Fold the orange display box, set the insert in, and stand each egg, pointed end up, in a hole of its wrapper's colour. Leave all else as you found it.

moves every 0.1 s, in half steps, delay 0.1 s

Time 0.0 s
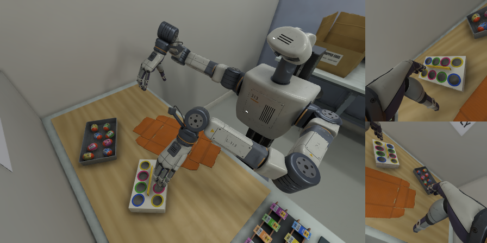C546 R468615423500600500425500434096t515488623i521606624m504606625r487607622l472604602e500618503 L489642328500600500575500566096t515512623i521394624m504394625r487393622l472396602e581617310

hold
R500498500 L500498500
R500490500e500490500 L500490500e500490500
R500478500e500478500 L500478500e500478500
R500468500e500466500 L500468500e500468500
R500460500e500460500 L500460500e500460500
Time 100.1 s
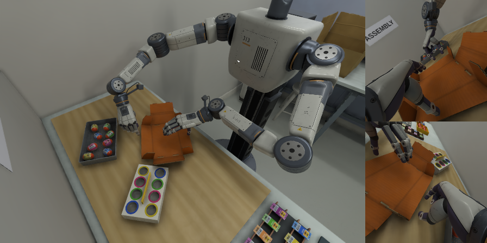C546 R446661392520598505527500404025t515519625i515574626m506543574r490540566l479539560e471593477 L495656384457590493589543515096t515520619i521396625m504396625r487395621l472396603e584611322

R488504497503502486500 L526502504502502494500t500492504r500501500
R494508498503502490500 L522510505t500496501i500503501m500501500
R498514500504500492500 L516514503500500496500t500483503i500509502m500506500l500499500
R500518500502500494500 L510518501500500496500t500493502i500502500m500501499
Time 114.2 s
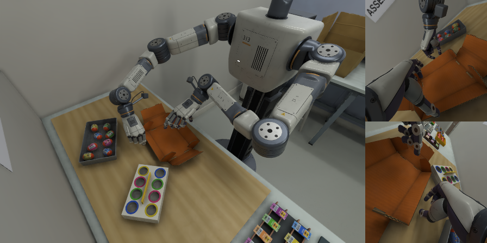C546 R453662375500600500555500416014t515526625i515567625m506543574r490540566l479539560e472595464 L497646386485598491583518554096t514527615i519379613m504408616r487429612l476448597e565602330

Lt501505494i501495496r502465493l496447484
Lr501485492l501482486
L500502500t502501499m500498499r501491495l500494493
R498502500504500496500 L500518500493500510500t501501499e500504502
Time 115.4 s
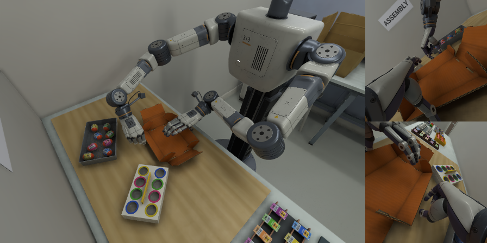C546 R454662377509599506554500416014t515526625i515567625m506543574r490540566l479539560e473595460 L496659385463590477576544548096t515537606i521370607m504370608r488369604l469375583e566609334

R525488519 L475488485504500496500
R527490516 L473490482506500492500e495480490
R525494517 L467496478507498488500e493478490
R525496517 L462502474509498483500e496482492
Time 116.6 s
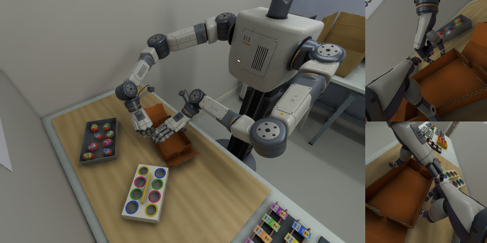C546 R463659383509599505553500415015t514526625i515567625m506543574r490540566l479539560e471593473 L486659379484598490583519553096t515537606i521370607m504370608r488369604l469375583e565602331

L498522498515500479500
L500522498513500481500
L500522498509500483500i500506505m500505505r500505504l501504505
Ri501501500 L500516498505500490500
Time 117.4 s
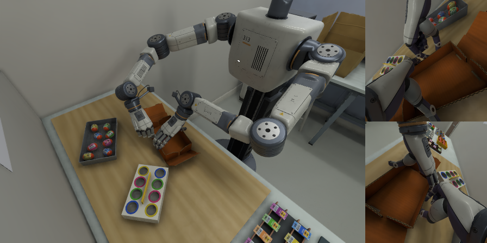C546 R463659383509599505553500416014t515526624i515567625m506543574r490540566l479539560e471593473 L487663379503600502585496553096t515537606i521374611m504376614r488376611l471382591e564602331

Rt501515496i502484495 Lm500500499r500501501
Rt501510497i502489497m500500497r500500497 Lr499501500
Rt500502500i500498500m500500497r500500497l501500497
Rt500496502i500504501m500500497
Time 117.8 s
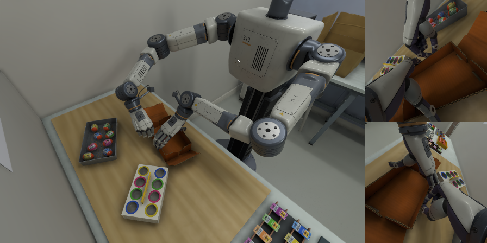C546 R463659383509599505554500416000t516540620i517555622m506543571r490540563l479539557e471593473 L487662379503600502585496553096t515536607i522375612m504376613r488377611l472383592e564602331

Rt500493503i500505502m500500497r500500497 Lt501496503
R498500502498502500500t500493502i499507502m500500497l500501498 Lr500501500
R482498507488506503500t500494501i499507502r500501499l500501499 Lr501500500
R465494516478510503500t500495500m500500501l500501500
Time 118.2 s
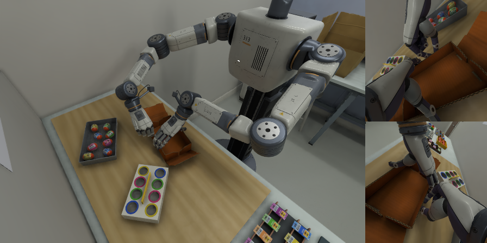C546 R463658383508600504553499415004t515533623i516560624m507544567r490540560l479540554e471593473 L487662379503600502585496553096t515536607i522375612m504376613r488377611l472383592e564602331

R450490537472510500500t500494501i499506501m500500508r499502505l500499506e504510564 Li499502501l499500500
R445490555470506494500e508514570 Lr499501500
R455494555473504492500 Le500498500
R476500531r500500502 Ll500501501
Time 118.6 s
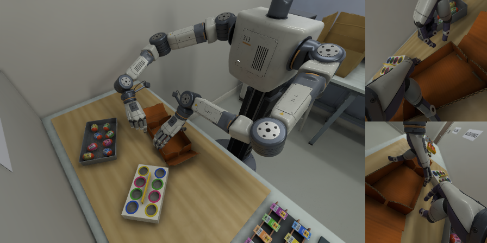C546 R453656391509598484548481414014t515527624i515567625m507543574r490542564l479539559e472595485 L487662379503600502585496553096t515536607i521375611m504376613r488377610l471382592e564602331

Li499502501r500500501
Rr500499501 Lr501500500
R498500498500500500500 L500502498500500500500
Lr500502501
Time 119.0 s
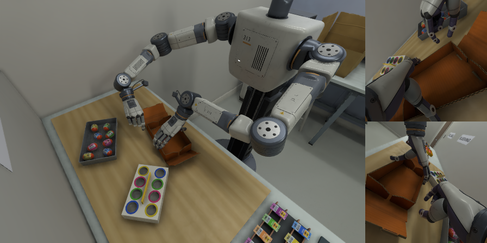C546 R452656393511597480547477415015t515526624i515568626m507543574r490541566l479539560e473597489 L487662379503600502585496553096t515536607i521375611m504376613r488376610l472383592e564602331

Lr499501501
hold
Lr500501501
R491500517494500496500 Lr500502501
R462498568475500485500
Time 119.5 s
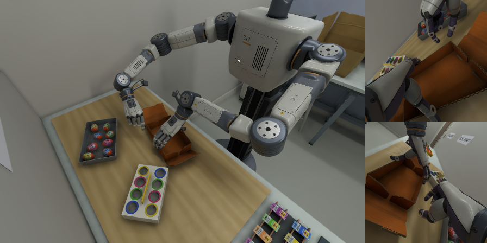C546 R452656393511597480547477415015t515526624i515568626m507543574r490541566l479539560e473597489 L487662379503600502585496553096t515536607i521375611m504376613r488376611l471383592e564601331

R437498616461500476500
R443504627461500478500
R470510612469500484500
R509514592479500487500e533530556 Li501501501
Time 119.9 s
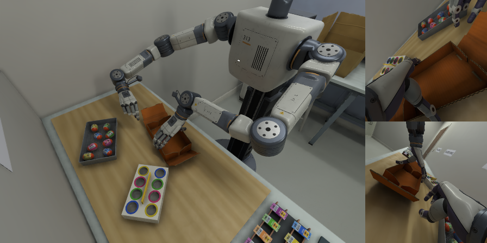C546 R443655411522589460543454422015t515526624i515568626m507543574r490541566l479539560e477603498 L487662379503600502585496553096t515536607i520375611m504376613r487377611l471383593e564601331

R545514578488500493500e540524576 Lt500497502
R574518568494500496500e545504594
R579516554e541492586
R552510529e525496549 L500504500
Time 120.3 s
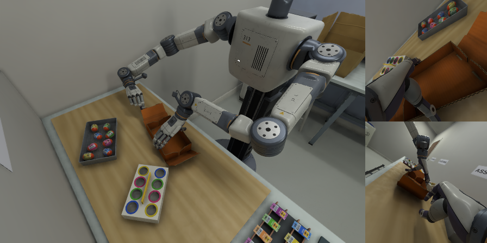C546 R450658428527582450539443428015t515526624i515568626m507543574r490541566l479539560e485606514 L487662379503600502585496553096t515536607i521375611m504376613r488377611l471383593e564601331

R518504507
hold
hold
hold
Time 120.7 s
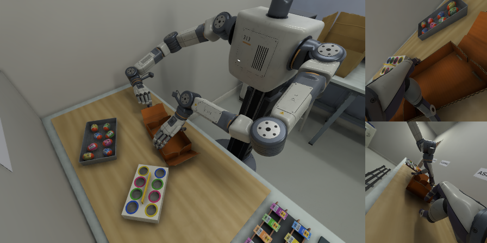C546 R457659432527582450539443428015t515526624i515568626m507543574r490541566l479539560e488606520 L487662379503600502585496553096t515536607i521375611m504376613r488377611l471383593e564601331

hold
R498502500 Lt499497502r501502501
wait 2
R514498471502498500500 Lt500497502
R527492444 Lr500502501
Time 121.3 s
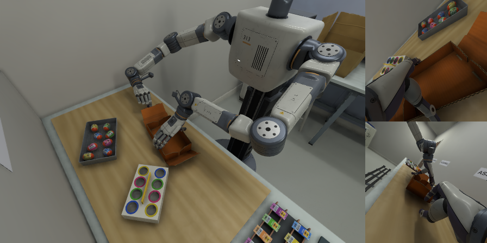C546 R457659431527582450539443428015t515526624i515568626m507543574r490541566l479539560e488606520 L487662379503600502585496553096t515536607i521375611m504376613r488377611l471383593e564601331

R532484434498498498500
R530478438492500496500
R531478442488500495500e499514484
R531484444486500493500e503522482
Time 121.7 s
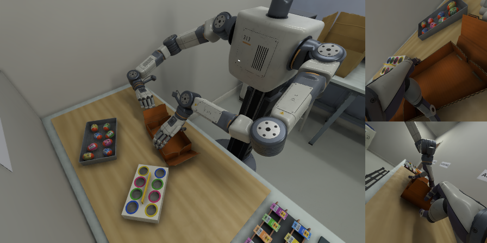C546 R464656418529580448539440430015t515526624i515567626m507543574r490541566l479539560e487608517 L487662379503600502585496553096t515536607i521375611m504376613r488377611l471383593e564601331

R529492448e505528480
R525500454502500500500e503520482
R520504463517500509500
R518510469529500516500i499505501
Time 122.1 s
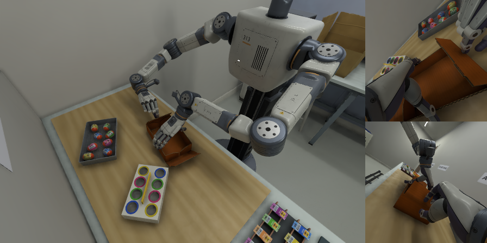C546 R469654408531578446538438432012t515526624i516563624m507543574r490541566l479539560e488613513 L487662379503600502585496553096t513536607i521375611m504376613r488377611l471383593e564601331

R515516475541500524500i499506501 Lt503497502i500502500
R511520481550500527500i499508502
R507524488552500529500 Li499501500
R504524492554500531500i500503501
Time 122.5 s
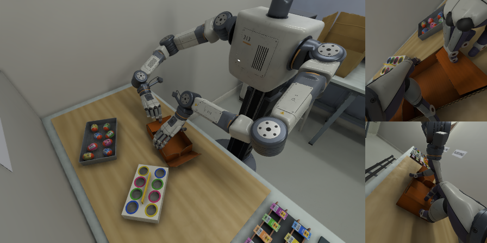C546 R471657405516595472546468418016t515526624i515569626m507544574r490541566l479539560e483606510 L487662379503600502585496553096t514536606i521376611m504376613r488377611l471383593e564601331

R502524494552500529500i500501500
R500522494544502526500t500506500i500498500 Li500501501
R500518498531502518500t500505500i500496499e482482463 Lt503497503r499502501
R498512502521500511500t500505500i501496499
